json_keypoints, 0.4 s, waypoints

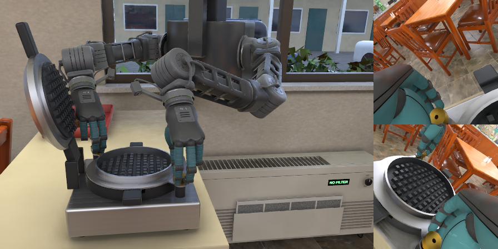R 697 16 966, 0 0 -100, 62 78 0, 23, tips 15 27 124, 24 66 125, 6 65 125, -10 40 65. L 741 271 967, 0 0 -100, -70 -71 0, 22, tips 16 -28 124, 24 -64 126, 6 -66 125, -10 -40 64. Base. Camera 1284 560 1261, -85 -43 -29, -46 89 2
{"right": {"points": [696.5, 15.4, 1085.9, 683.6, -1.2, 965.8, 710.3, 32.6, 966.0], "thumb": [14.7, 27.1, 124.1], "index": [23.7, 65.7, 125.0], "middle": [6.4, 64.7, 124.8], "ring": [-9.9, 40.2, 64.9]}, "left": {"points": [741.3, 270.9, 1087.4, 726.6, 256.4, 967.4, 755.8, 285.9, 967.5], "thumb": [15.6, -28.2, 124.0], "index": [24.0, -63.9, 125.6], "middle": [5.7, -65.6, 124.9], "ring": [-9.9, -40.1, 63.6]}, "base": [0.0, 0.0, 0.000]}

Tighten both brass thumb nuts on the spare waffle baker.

{"right": {"points": [696.8, 15.7, 1085.8, 684.1, 12.4, 965.7, 709.8, 18.7, 965.8], "thumb": [17.6, 50.5, 116.3], "index": [22.7, 56.2, 122.0], "middle": [5.4, 55.3, 120.8], "ring": [-9.8, 40.2, 60.8]}, "left": {"points": [741.7, 271.7, 1087.4, 728.0, 270.6, 967.5, 754.4, 273.8, 967.4], "thumb": [16.7, -47.0, 118.2], "index": [22.2, -52.9, 122.3], "middle": [5.6, -56.5, 121.7], "ring": [-9.9, -40.2, 59.3]}, "base": [0.1, -0.1, 0.000]}
